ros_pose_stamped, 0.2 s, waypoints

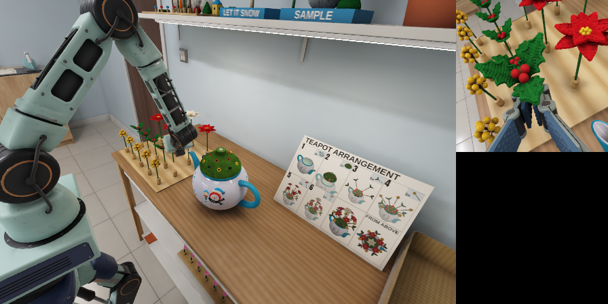R 458 269 155, 14 75 -64, 98 -18 0, 3. Base. Camera 136 -513 666, 54 65 -53, 78 -62 4
pose: {position: {x: 0.4580, y: 0.2692, z: 0.1549}, orientation: {x: -0.695, y: -0.581, z: -0.326, w: 0.270}}
gripper: {position: 0.0026}
base: {forward: 0.0000, left: 0.0000, turn_left: 0.000}

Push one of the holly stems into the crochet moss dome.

pose: {position: {x: 0.4580, y: 0.2691, z: 0.1583}, orientation: {x: -0.694, y: -0.581, z: -0.326, w: 0.272}}
gripper: {position: 0.0000}
base: {forward: 0.0000, left: -0.0002, turn_left: 0.000}
